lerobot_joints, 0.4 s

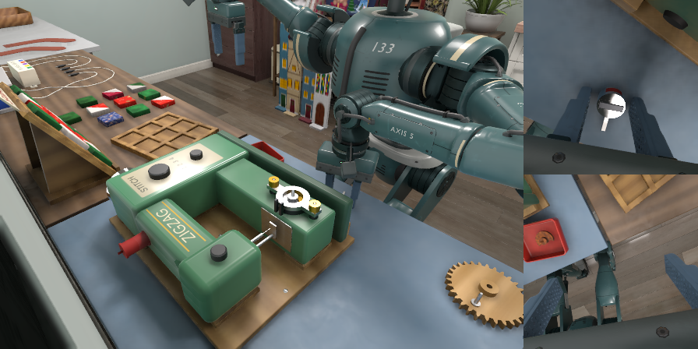R joints 145 54 -113 114 -53 98 -123, 347 -230 236, 0 0 -100, 0 -100 0, 110. L joints 94 53 -96 138 89 -86 -62, 296 167 14, 0 0 -100, 53 -85 0, 42. Torso joints 257. Base. Camera 723 543 471, -42 -69 -58, -85 53 -1
{"right_j1.pos": 144.6, "right_j2.pos": 53.6, "right_j3.pos": -113.3, "right_j4.pos": 114.1, "right_j5.pos": -53.1, "right_j6.pos": 98.3, "right_j7.pos": -123.4, "right_grip.pos": 100, "left_j1.pos": 93.8, "left_j2.pos": 52.8, "left_j3.pos": -96.4, "left_j4.pos": 138.4, "left_j5.pos": 89.1, "left_j6.pos": -86.0, "left_j7.pos": -62.5, "left_grip.pos": 38, "t1.pos": 256.9, "forward.pos": 0.0, "left.pos": 0.0, "turn_left.pos": 0.0}

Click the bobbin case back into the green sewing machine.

{"right_j1.pos": 144.6, "right_j2.pos": 53.6, "right_j3.pos": -113.3, "right_j4.pos": 114.1, "right_j5.pos": -53.1, "right_j6.pos": 98.3, "right_j7.pos": -123.4, "right_grip.pos": 100, "left_j1.pos": 93.8, "left_j2.pos": 52.8, "left_j3.pos": -96.4, "left_j4.pos": 138.4, "left_j5.pos": 89.1, "left_j6.pos": -86.0, "left_j7.pos": -62.5, "left_grip.pos": 0, "t1.pos": 256.9, "forward.pos": -0.1, "left.pos": 0.0, "turn_left.pos": 0.0}
